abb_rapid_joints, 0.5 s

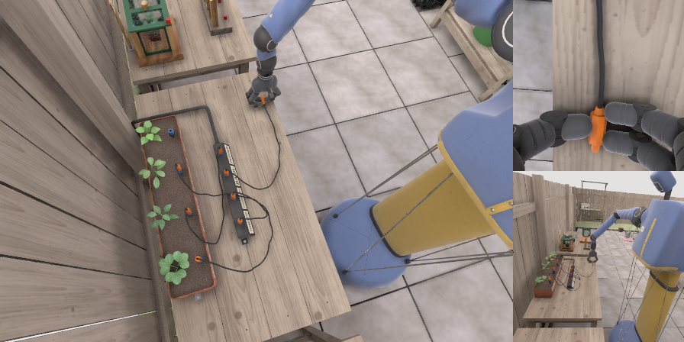R joints 24 84 -68 96 -47 -9 103, 417 -732 4, -1 1 -100, 99 -11 -1, 9, tips 0 -17 157, 15 15 159, -15 15 158. Torso joints 935. Base. Camera 813 -18 1170, -19 -33 -93, -92 39 5
MoveAbsJ [23.5,84.3,-68.1,96.0,-46.6,-9.3,102.9], vmax, fine, tool0;
g_MoveTo 9.1;
Set_thumb [0.0,-17.0,157.2];
Set_index [15.2,14.6,158.6];
Set_middle [-15.2,14.5,158.2];
Set_torso [935.2];
Set_base [0.0,0.0,0.0];

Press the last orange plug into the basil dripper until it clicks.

MoveAbsJ [28.8,88.0,-62.1,100.9,-56.3,-7.8,108.2], vmax, fine, tool0;
g_MoveTo 0.0;
Set_thumb [0.0,0.9,146.4];
Set_index [15.2,-0.4,150.8];
Set_middle [-15.2,-0.3,150.6];
